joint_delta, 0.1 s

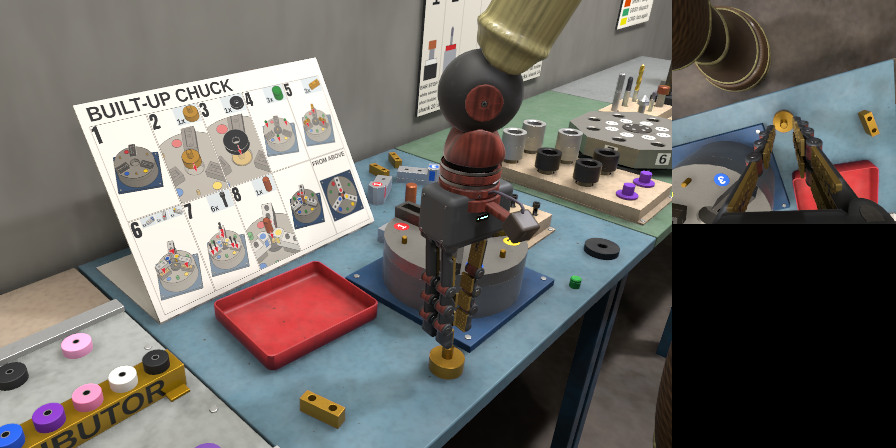R joints -52 13 35 108 0 25 52, 312 360 76, 0 0 -100, 0 100 0, 28. Torso joints 204. Camera -93 780 507, 75 -47 -47, -53 -85 1

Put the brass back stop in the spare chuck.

R500504501497500501499500
